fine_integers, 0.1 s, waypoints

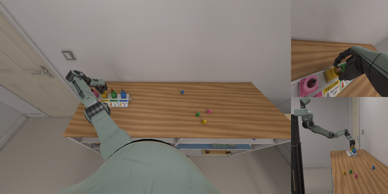R 672 437 124, 0 0 -100, 69 -73 0, 3, tips 0 41 149, 40 72 149, 9 54 84, -14 51 75. Base. Head 5 50. Camera 107 7 758, 64 5 -77, 8 -100 0
67240,43730,12360,-29176,-11621,-8,287,32,4103,14867,4021,7180,14936,858,5419,8439,-1352,5087,7495,0,0,0,805,8789

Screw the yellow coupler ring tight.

67284,43731,12332,-29176,-11620,3,0,697,4600,14886,3468,6332,14783,856,5417,8403,-1349,5085,7461,12,0,-1,823,8797
